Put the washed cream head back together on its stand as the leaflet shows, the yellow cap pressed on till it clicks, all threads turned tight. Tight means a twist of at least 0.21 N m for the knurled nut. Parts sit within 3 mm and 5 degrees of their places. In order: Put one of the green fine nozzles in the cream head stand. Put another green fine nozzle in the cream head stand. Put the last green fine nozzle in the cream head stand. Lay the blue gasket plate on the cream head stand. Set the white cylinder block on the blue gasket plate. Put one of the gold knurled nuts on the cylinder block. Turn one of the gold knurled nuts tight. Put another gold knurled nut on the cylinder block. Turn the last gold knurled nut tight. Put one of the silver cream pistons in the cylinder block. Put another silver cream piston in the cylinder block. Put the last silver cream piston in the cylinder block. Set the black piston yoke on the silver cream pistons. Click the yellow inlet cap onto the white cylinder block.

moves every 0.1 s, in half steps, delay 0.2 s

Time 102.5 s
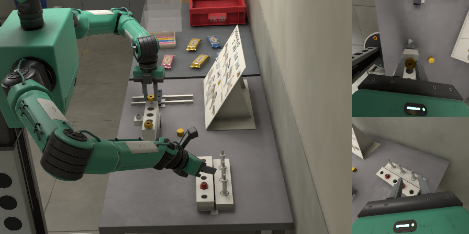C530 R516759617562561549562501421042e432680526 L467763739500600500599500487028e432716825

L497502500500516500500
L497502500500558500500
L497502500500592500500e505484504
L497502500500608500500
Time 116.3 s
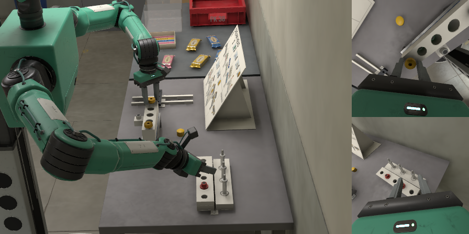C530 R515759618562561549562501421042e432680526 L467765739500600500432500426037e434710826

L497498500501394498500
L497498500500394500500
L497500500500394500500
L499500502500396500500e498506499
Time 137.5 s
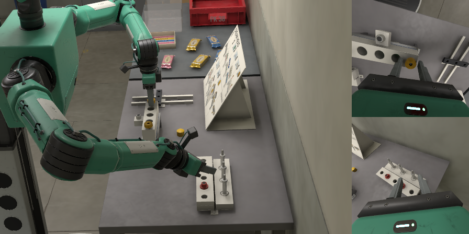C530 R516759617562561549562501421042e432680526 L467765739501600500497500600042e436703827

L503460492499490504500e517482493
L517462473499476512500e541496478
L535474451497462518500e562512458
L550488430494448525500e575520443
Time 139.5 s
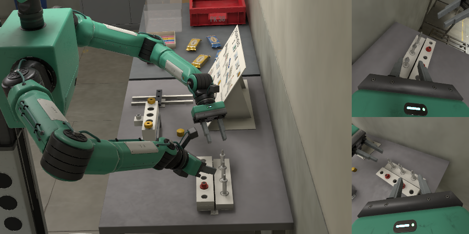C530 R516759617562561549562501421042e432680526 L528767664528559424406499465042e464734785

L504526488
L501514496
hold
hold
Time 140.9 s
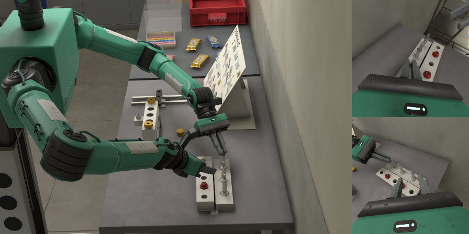C530 R516759617562561549562501421042e432680526 L530773660532558425408500461007e464738781

L486452517498502499500
L469452532
L453452552500504500500
L439452567500506500500
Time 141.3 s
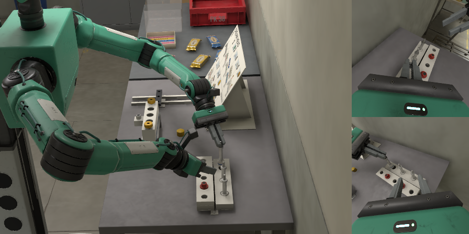C530 R516759617562561550562501421042e432680526 L528765662532557424408500462007e464735783

L433456573500506500500
L429460575499506502500
L429464575499506502500e448462579
L428464576500506500500e444456578
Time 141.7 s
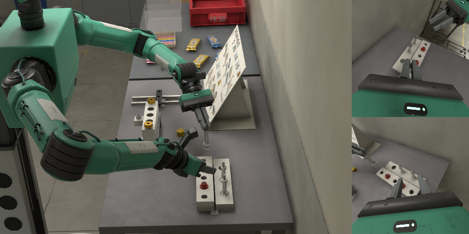C530 R515759617562561550562501421042e432680526 L513754678529557423406500465007e455729802

L428466576500506500500
L427468578500508500500
L427468578500508500500
L427470578500506500500
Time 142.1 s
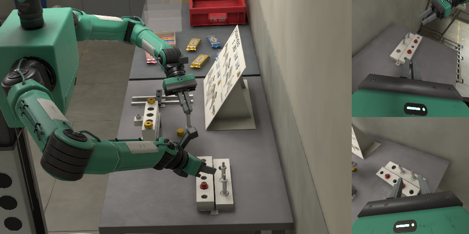C530 R515759617562561550562501421042e432680526 L498747694525557422405501469007e441720818

L427472578499506502500
L428474576499506502500
L426478579500506500500
L427484578500506500500
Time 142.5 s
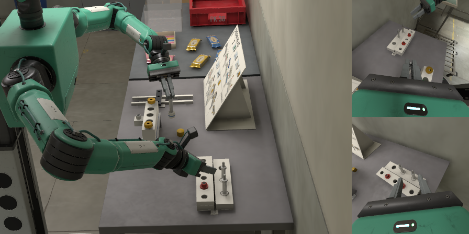C530 R515759618562561549562501421042e432680526 L483742710522558421404500473007e422708832

L429494575500506500500
L445508559
L465522539500504500500
L483522520
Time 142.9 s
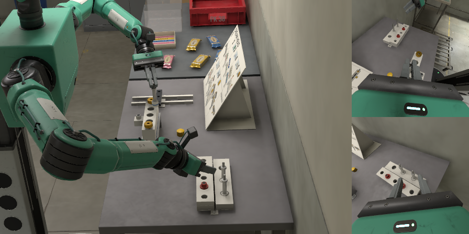C530 R515759618562561549562501421042e432680526 L469740725520558421403501476007e401692839

L494512508
hold
hold
hold
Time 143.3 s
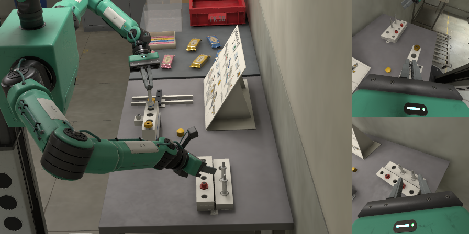C530 R516759618562561549562501421042e432680526 L467744728518558420402501478007e398690840

L498504499
L498510499
L498516499
L496520499
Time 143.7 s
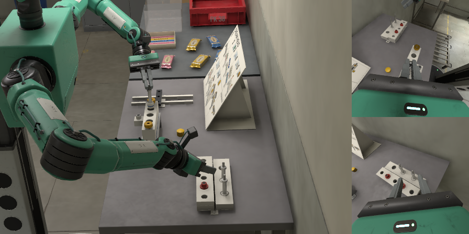C530 R515759618562561549562501421042e432680526 L467745727518558420402501478007e398690840

L496532499
L497540500
L498540499
L498532499
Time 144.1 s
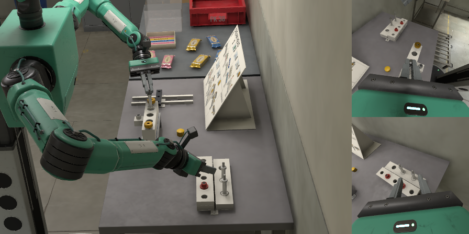C530 R515759618562561549562501421042e432680526 L467751727519557420403501478007e399692840

L497526500
L497522500
L498516499
L497514500
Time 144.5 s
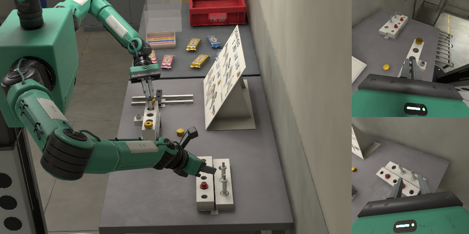C530 R515759618562561549562501421042e432680526 L467755727519557420403501478007e401695839

L497508500
L497502500
L497500500
hold
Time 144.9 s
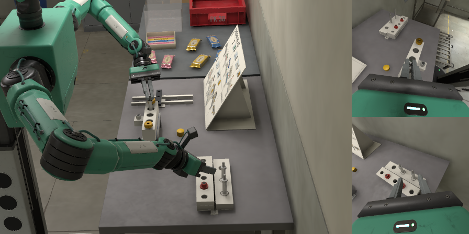C530 R516759617562561549562501421042e432680526 L467755727519557420403501478007e401695839

hold
R500484510501508498486 L496500502502500501537
R505476524501516498500
R510486544501522498500
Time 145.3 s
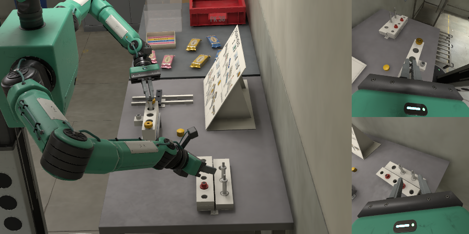C530 R516758618564560548560501420042e432680526 L467755727519557420403501478021e401695839

R517502562501526498500
R521520577501534498500
R525534582502538497500 L499496502
R529544573501538496500 L497478510500498500500
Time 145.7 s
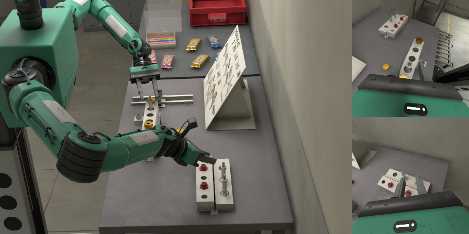C530 R519758630572560535543501410028e445688533 L467755727518558421403500478044e401695839

R532548555501534496500 L498460520500494500500
R528548533501522498500 L509456531501486498500
R523544512501510498500 L528464540501476498500
R519534501 L554480551500466500500
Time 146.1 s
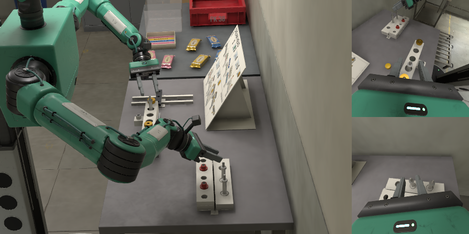C530 R526769643579558518522501402028e461701549 L468749732522558422404500473044e396688840

R513524499 L576498559500460500500
R507514500 L590516567502454501500
L593524567502454501500
L593528567502452501500
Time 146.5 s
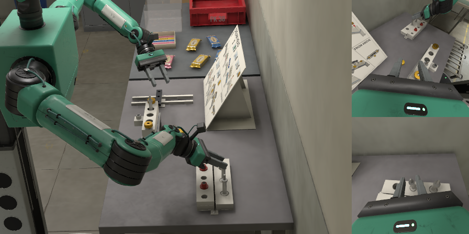C530 R529774643580557517520501402028e463705552 L483748744543559431415500447044e393685840

L593528567503452500500
L591528568501452498500
L588526566500454500500
L572518557502460501500
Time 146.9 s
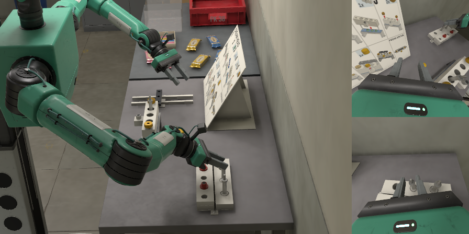C530 R529774643580557517520501402028e463705552 L503754759563559450438500422044e398691840

L554510541503470500500
L526502521501484498500
L507500507500494500500
hold
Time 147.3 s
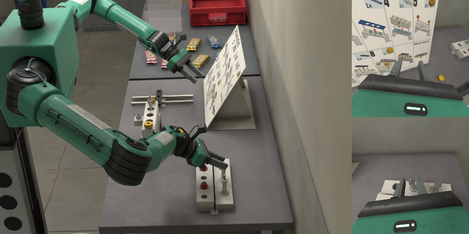C530 R530775643580558517520501402028e463705552 L514757768572559464456500410044e402696839

hold
L498498496
hold
R500498497
R498498496
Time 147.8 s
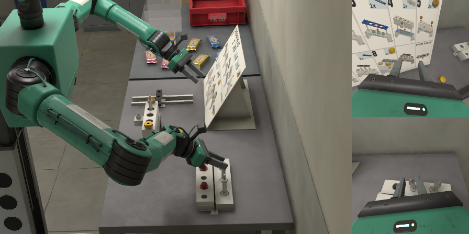C530 R529774643580557517520501402028e463705552 L515757768572560465456500410044e402697839

R498498496
hold
hold
R498498499500500500472
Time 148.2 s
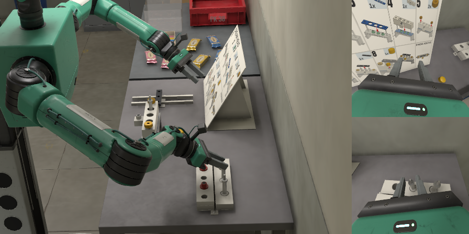C530 R529774643580557517520501402028e462705552 L515757768572560465456500410044e402697839

hold
hold
hold
R498488499
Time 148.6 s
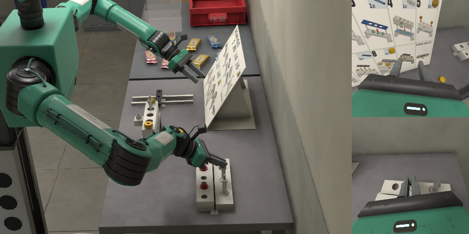C530 R530774643580558517520501402007e462705552 L515757768572560465456500410044e402697839

R498470499
R496452502500496500500e503462492
R489440509500488500500e500454490 Le504498501
R476436527500478500500
R461438548500470500500
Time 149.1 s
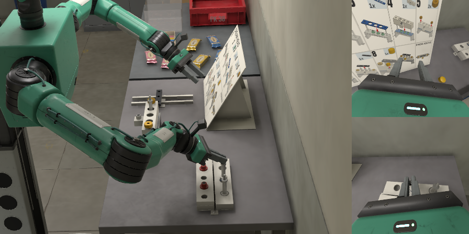C530 R529767644579558519523501403007e462698550 L515757768572560465456500410044e402696839

R445444566500466500500
R437452578500464500500
R433460583501462498500
R430466583501462498500
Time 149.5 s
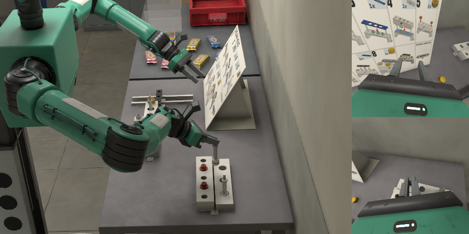C530 R520755655573558536543501410007e463690550 L514757768572560465456500410044e402696839

R429470582500462500500
R428474583500462500500
R426476585500462500500
R425478584500464500500
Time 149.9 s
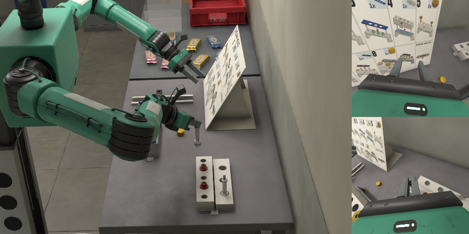C530 R506748673561558555566501425007e468686557 L515757768572560465456500410044e402696839

R426480582500464500500
R425482584502462501500
R425482584502462501500
R423484583501462498500
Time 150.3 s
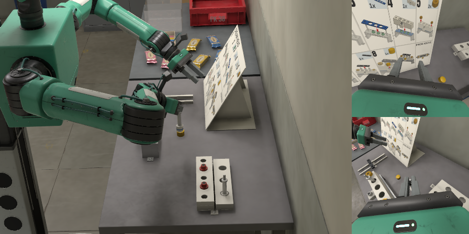C530 R490744692544558569584501446007e476681568 L515757768572560465456500410044e402696839

R424488581501462498500
R426494579500464500500
R437504563500470500500
R453512545500476500500
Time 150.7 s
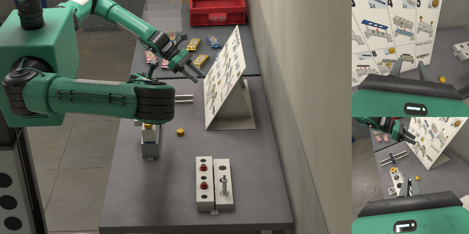C530 R475742710523557579596501471007e482676585 L515757768572560465456500410044e402696839

R474512523502486501500
R490506507
R497500498501498498500
hold
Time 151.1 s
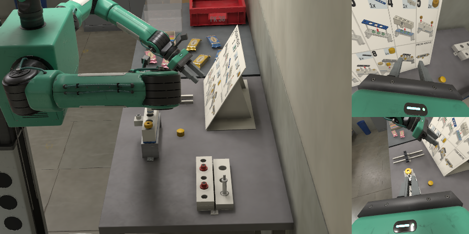C530 R467744719511557581599501485007e484676592 L515757769572560465456500410044e402696839

R498498499500500500500
R498500499
R497506498
R497512498
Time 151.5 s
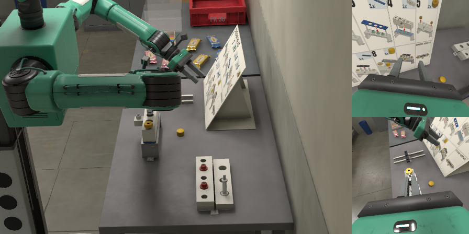C530 R467744719511557581599501486007e484676592 L515757768572560465456500410044e402696839

R497518498
R497528498
R500536497
R500544497
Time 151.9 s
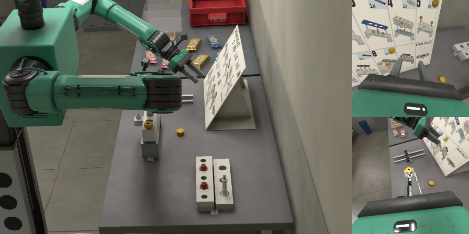C530 R466747719511557581599501486007e485681592 L515757768572560465456500410044e402696839

R498540499
R498534499
R498530499
R498524499
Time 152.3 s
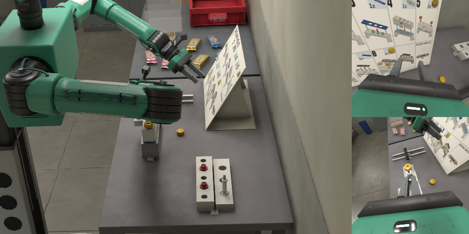C530 R466754718511556582599501486007e485688591 L514757768572560465456500410044e403696839

hold
R500510497
R500504497
R498500499
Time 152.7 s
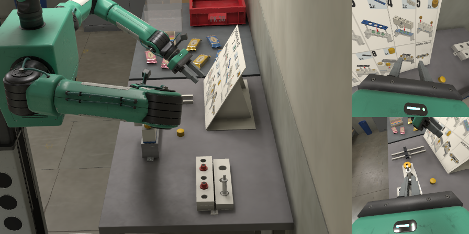C530 R466756719511556582599500486007e484690591 L514757768572559465456500410044e403696839

hold
hold
hold
R498500496498500499521
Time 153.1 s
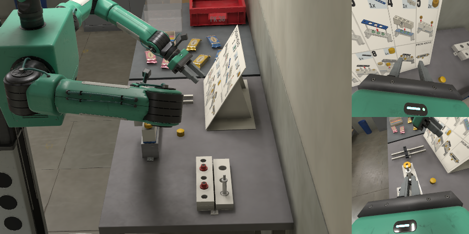C530 R466756719511557582599501486007e485689592 L515757768572560465456500410044e402696839

hold
hold
hold
R497488493
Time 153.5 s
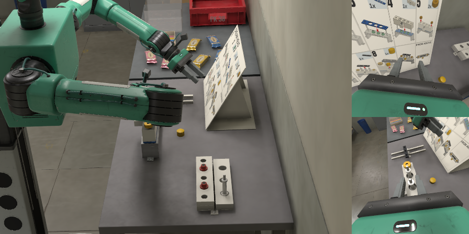C530 R466756718511557581599500486028e485688592 L515757768572560465456500410044e402696839

R497470480500502500500
R505464462499510502500
R517474446499520502500
R534486429500528500500
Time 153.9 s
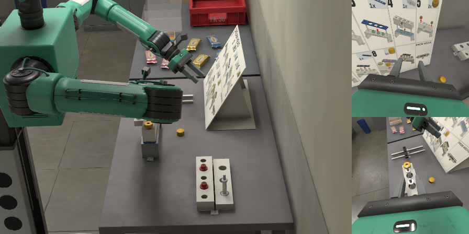C530 R467751715514558580598501483028e484684588 L515757769572560465456500410044e402696839

R551498411498536499500e468522415
R561506401497542500500
R562510400498544503500
R562510400499544502500
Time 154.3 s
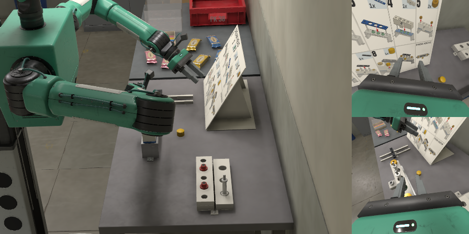C530 R477750697533559574591501459028e477687571 L515757768572560465456500410044e402696839

R562514400497542500500
R562516400497542500500
R562516400497544500500
R564518398499544502500
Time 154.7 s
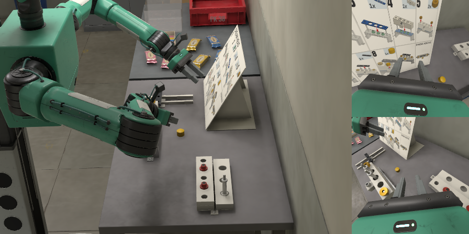C530 R491754676553561559574501432028e468690556 L514757768572560465456500410044e402696839

R564518398499544502500
R561518398498544503500
R561520398498544503500
R562522400499544502500
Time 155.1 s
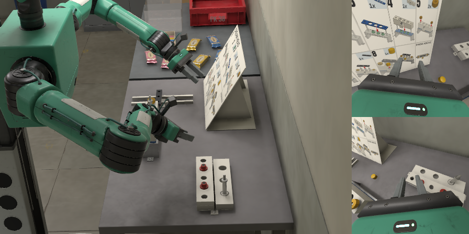C530 R505758654568562538548501412028e459693546 L514757768572560465456500410044e402696839

R561524401499542502500
R559528407499542502500
R559532414499540502500
R550536437499530502500e507512510
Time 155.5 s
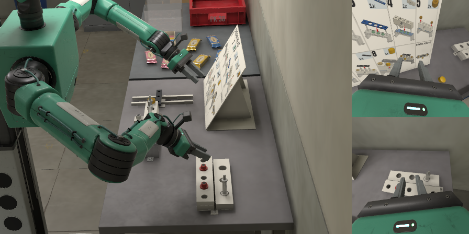C530 R517762636575564518523501403028e455694542 L515757768572560465456500410044e402696839

R539540469500518500500
R529538491500508500500
R518534498
R510518500
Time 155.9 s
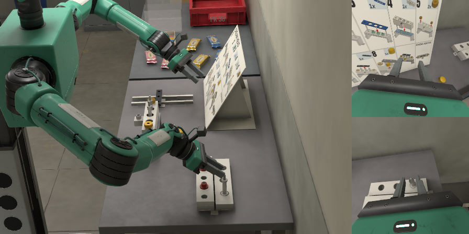C530 R527771625576565503504501400028e455697543 L515757768572560465456500410044e402696839

R503508500
R498500499
hold
hold
